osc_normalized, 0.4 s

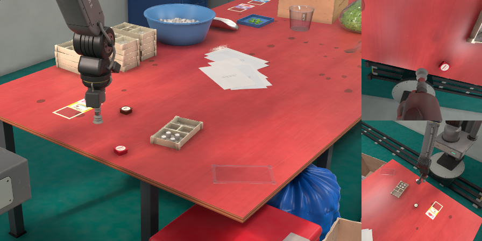R 526 70 60, 0 0 -100, 50 -87 0, 40. Base. Camera -382 -844 680, 72 54 -43, 60 -80 2

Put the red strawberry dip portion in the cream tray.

[0.000, -0.049, -0.001, 0.000, 0.000, 0.000, -1.00, 0.000, 0.000, 0.000]
